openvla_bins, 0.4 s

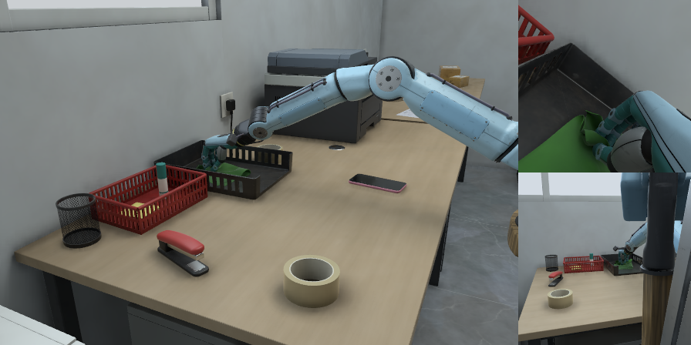R -151 -14 1384, -27 83 48, -84 -45 30, 1, tips 14 39 123, 21 54 125, 4 55 125, -12 50 122, -28 51 109. Camera 483, -2 -94 -35

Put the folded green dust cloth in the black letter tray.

139 131 121 108 141 89 0 128 128 128 128 128 128 128 128 128 128 127 128 128 128 128
